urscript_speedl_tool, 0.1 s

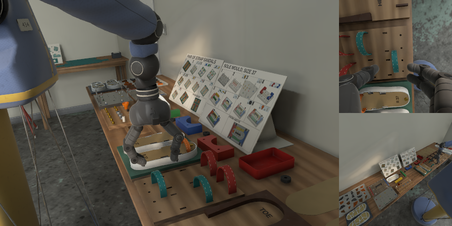R -76 379 744, 0 100 0, -98 0 -19, 70, tips 0 -54 177, 15 37 166, -15 40 170. Base. Camera 474, -3 32 95, 100 9 0

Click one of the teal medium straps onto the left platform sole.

speedl(in_tool([-0.004, 0.002, 0.058, 0.00, 0.00, -0.37]), a=5)
rq_move(169)
set_thumb([0.000, 0.043, -0.051])
set_index([0.000, -0.037, 0.001])
set_middle([0.000, -0.030, -0.003])
set_base([0.000, 0.000, 0.00])
